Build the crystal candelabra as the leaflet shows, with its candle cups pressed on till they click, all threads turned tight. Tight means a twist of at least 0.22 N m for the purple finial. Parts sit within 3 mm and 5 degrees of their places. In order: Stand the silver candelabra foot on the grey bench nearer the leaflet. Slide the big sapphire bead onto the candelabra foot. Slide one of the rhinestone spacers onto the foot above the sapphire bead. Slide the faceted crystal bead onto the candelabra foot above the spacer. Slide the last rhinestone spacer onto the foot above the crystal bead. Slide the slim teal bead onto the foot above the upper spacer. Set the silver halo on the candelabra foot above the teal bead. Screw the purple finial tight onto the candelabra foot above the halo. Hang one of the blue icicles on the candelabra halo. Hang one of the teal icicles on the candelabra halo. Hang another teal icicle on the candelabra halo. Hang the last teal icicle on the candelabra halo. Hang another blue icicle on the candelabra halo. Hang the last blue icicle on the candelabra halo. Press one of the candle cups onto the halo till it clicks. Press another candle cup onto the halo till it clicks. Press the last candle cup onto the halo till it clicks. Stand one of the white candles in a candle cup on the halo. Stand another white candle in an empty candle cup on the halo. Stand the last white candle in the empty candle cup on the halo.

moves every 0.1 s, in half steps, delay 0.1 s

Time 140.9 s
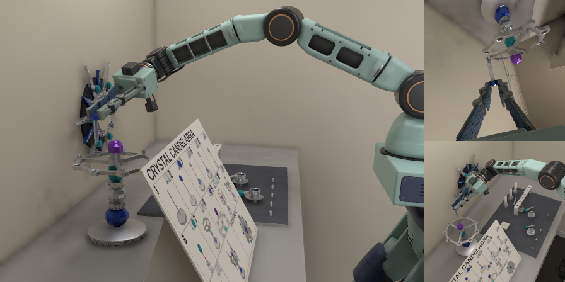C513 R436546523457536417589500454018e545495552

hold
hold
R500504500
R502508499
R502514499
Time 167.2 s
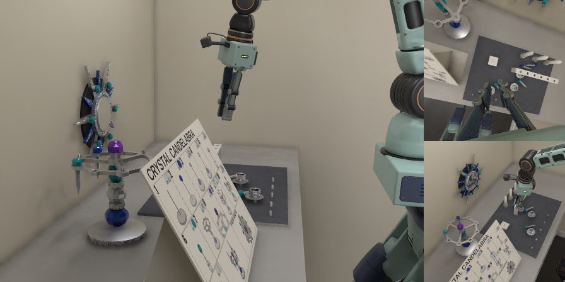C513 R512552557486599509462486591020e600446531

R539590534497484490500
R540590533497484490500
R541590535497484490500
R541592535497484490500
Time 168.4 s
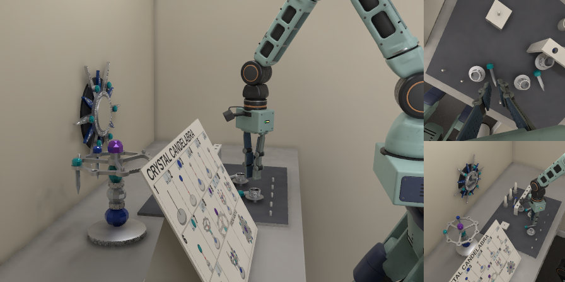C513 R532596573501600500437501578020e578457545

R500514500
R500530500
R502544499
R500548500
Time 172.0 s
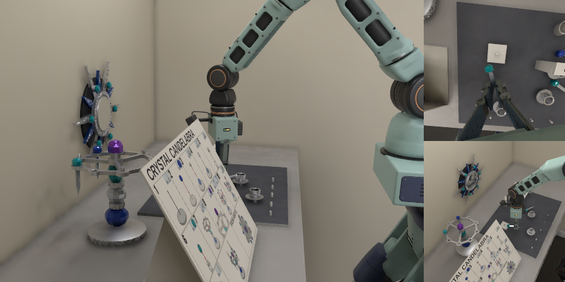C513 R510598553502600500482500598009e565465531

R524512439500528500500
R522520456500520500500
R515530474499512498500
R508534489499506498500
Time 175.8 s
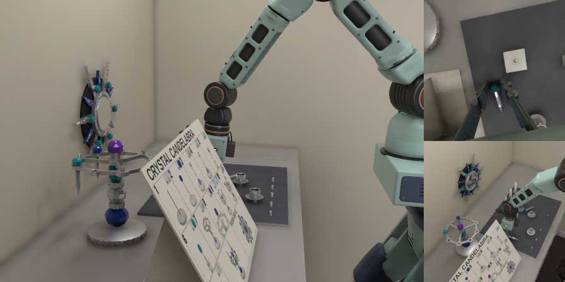C513 R501607541492600501506500600028e561469523

hold
hold
hold
R500496500
R500486500
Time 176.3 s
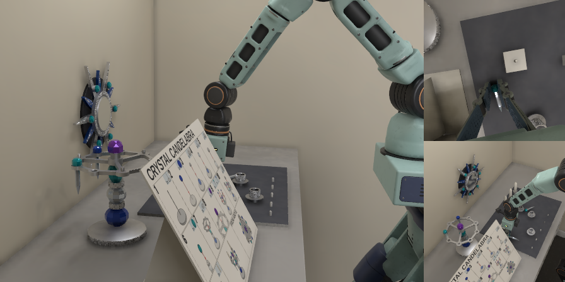C513 R501607541492600501506500600018e561469523

R500472500
R500458500
R500454500
R502464499
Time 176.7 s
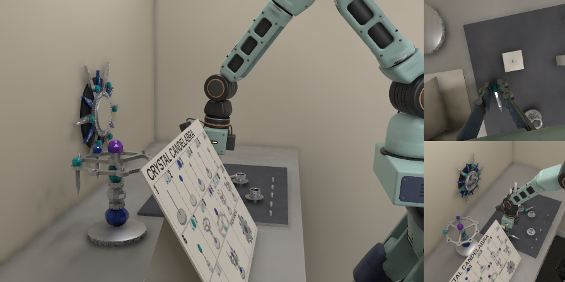C513 R501601541491600501506500600018e564466522

R500478500
hold
hold
hold
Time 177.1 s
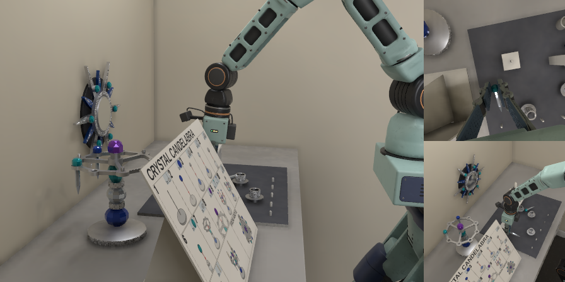C513 R501595541491600501506500600018e567464522

hold
R500484500
R500462500
R500434500
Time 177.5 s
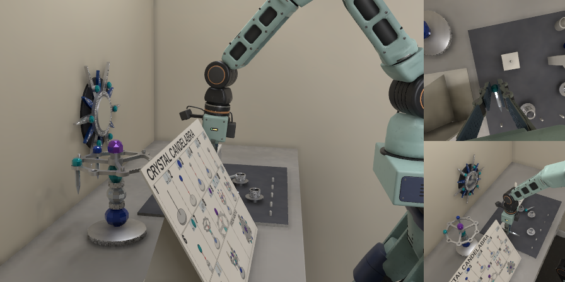C513 R501593541491600501506500600018e568463522

R500412500498498501500
R500404500495496503500
R499410498489492506500e550468517
R495428498484484508500
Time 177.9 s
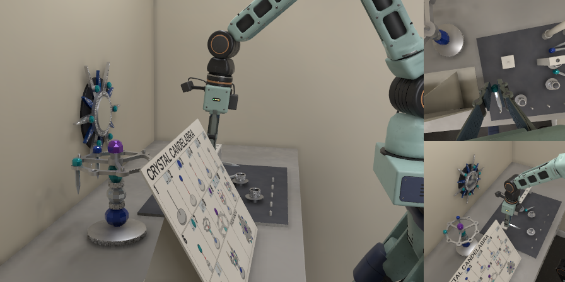C513 R501574541489599498504503600018e577456523

R489448497480480513500
R479466495478478518500
R468478492478476518500
R460484489479476520500
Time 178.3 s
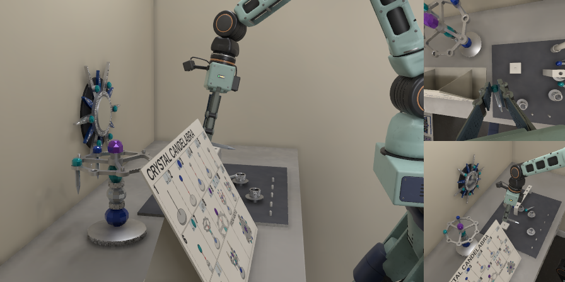C513 R498564540480596481487517598018e584452530

R459488490479478520500
R461488491480478522500
R460488489479478525500
R460488489479478525500
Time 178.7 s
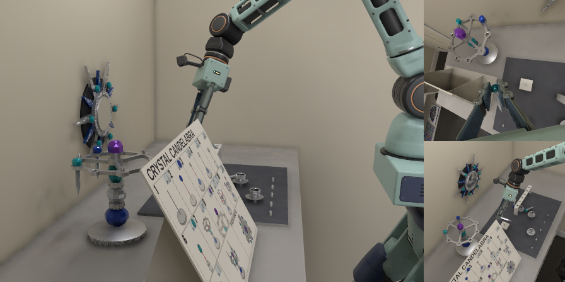C513 R489561538470588462467528590018e581454537

R459486490479480525500
R460486489480480526500
R460486489483480527500
R460486489483482527500
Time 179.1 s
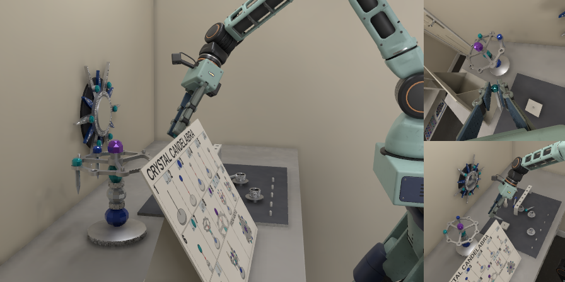C513 R480558535462574445448532579018e576458546

R459488490481482528500
R459488490481484528500
R460486489481486528500
R460486489482486530500
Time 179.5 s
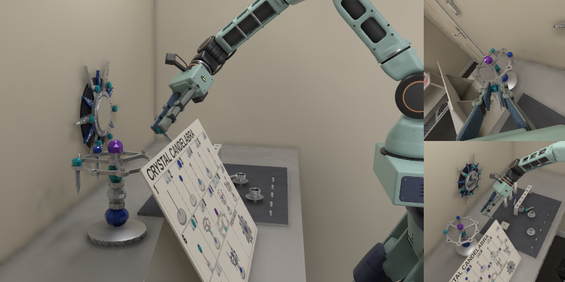C513 R471555533457557430431529567018e570465554

R461488491483488532500
R461488491483490532500e470544529
R460484489483490532500
R459486490483490532500
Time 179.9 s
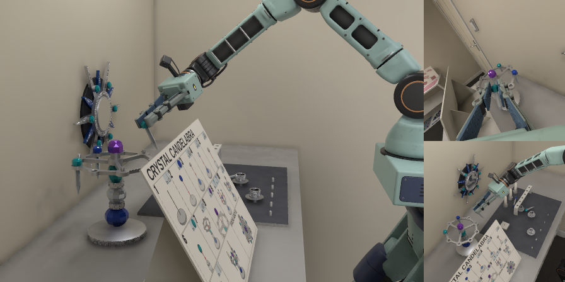C513 R462552531453537420419519556018e563474562

R460486492483492532500
R461486491483494532500
R466486491484496529500
R474492494489498522500
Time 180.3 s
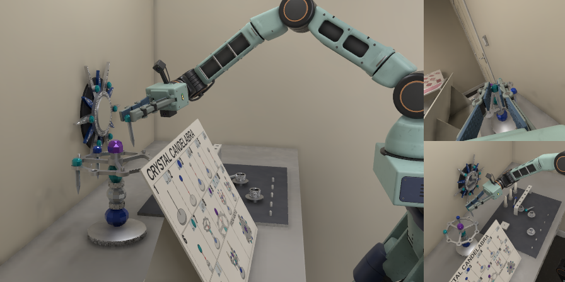C513 R453549529452515413413506549018e557486569

R482494496492498515500
hold
hold
hold
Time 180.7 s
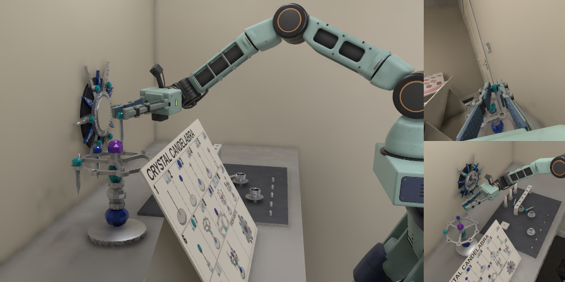C513 R450548528452506412412500548018e554494571

hold
R500504500498500501500
R499508498
R499512498498500501500
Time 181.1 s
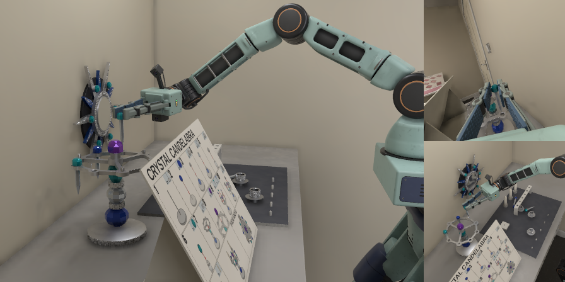C513 R450548528452506412412500548018e554494571

R501516497498500501500
R502524499
R500532500
R500544500
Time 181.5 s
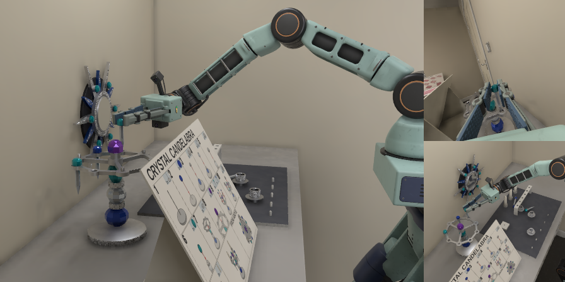C513 R450553528452505412412500548018e553497572

R500556500
R500558500
R500548500
R500532500
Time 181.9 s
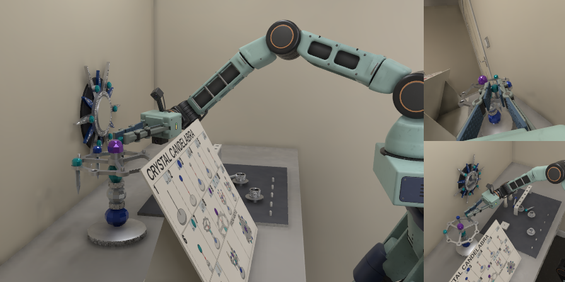C513 R450564528453504412412500548018e550504573

R500514500
R500504500
hold
hold
hold
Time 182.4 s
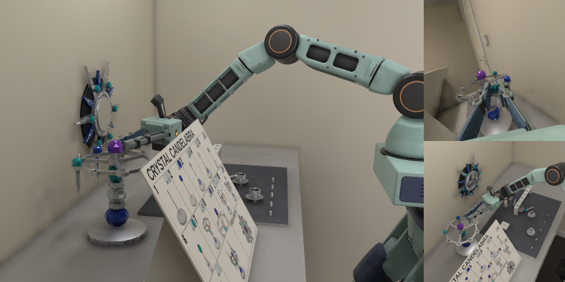C513 R450567528452505412412500548018e549507574

R500500500500500500517
R499498498
R499490498
R503480501
R513468507504502498500
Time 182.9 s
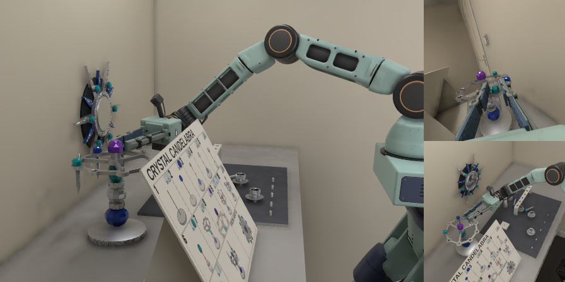C513 R450566527452505412412500548035e549507574

R526460515512502496497
R546462527522502495500
R563472537528504494500e551396482
R574478540532504492500
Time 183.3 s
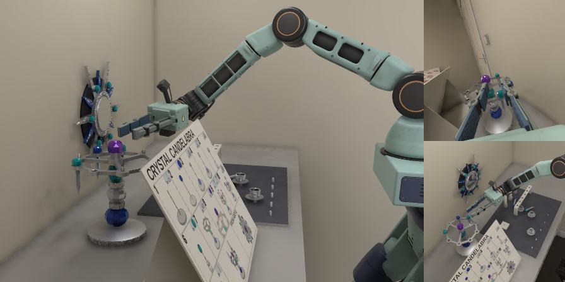C513 R456559531451513414413498549032e555493573

R576482541535504488496
R576486545535504488500
R576486548535504488500
R573490552534504487497
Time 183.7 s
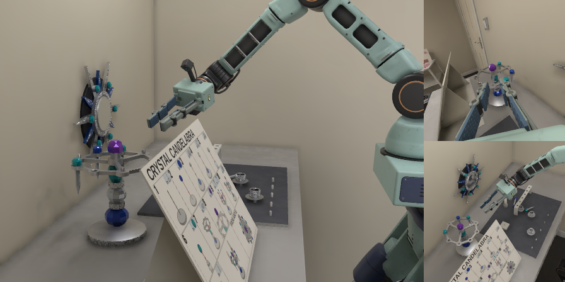C513 R472555540449537423415491552028e569471567

R569494554533504485495
R565498563534506484500
R563502566532508483500
R562504569531508481500
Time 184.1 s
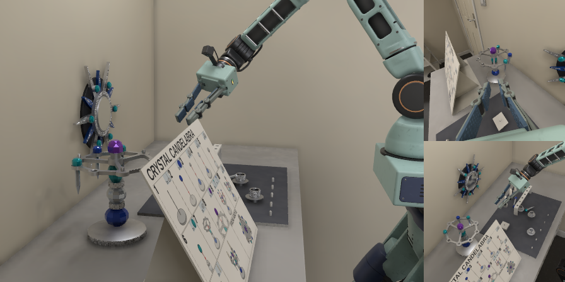C513 R488553552450560437416486553023e582458559

R562504569530508479496
R562502569532508479500
R561502567529508478500
R560502570528508476500
